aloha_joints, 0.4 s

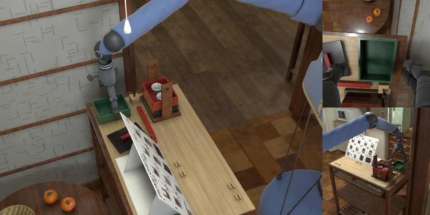R joints 111 11 -146 59 -53 43 -142, 1022 -222 111, -1 0 -100, 25 -97 0, 144, tips 0 -84 177, 15 82 178, -15 83 178. Torso joints 640. Base. Camera 951 1257 1478, -8 -71 -70, -99 12 -1
[1.937, 0.194, -2.545, 1.029, -0.920, 0.744, -2.483, 0.95, 0.000, -0.084, 0.177, 0.015, 0.082, 0.178, -0.015, 0.083, 0.178, 0.640, 0.000, 0.000, 0.000]

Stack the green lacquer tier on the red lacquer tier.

[1.906, 0.208, -2.497, 1.015, -0.957, 0.698, -2.522, 0.95, 0.000, -0.085, 0.177, 0.015, 0.082, 0.178, -0.015, 0.083, 0.178, 0.642, 0.000, 0.000, 0.000]
